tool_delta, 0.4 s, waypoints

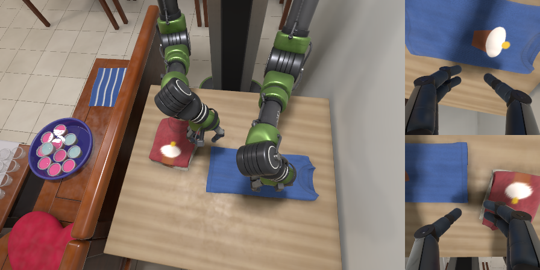R -48 671 259, -4 99 -11, -100 -3 3, 40, tips 0 -29 146, 12 28 147, -12 28 147. L 145 689 103, -4 99 -10, 100 4 -3, 40, tips 0 30 146, 12 -28 147, -12 -28 147. Camera 1559, -8 92 38, 100 9 0

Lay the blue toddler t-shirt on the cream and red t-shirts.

R499500506504487511499t500500500i500500500m500500500 L502496556496512511499t500500500i500501500m500500500
